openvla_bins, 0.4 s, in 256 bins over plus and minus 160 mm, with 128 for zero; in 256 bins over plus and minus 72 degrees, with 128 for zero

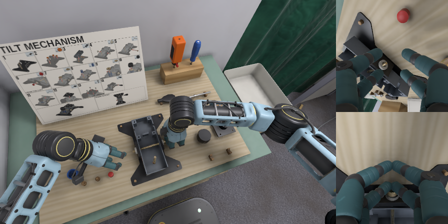R 15 104 684, -11 47 87, 33 84 -42, 0, tips 19 -6 130, 19 7 130, -19 5 130, -19 -8 130. L -174 150 600, 37 34 87, -85 -26 47, 27, tips 19 22 131, 19 -21 131, -19 -21 131, -19 22 131. Base. Camera 692, 11 -47 -87

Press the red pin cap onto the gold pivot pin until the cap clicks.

128 128 128 128 128 128 1 128 128 128 128 128 128 128 128 128 128 128 128 125 134 125 120 119 75 61 128 128 128 128 128 128 128 128 128 128 128 128 128 128 128
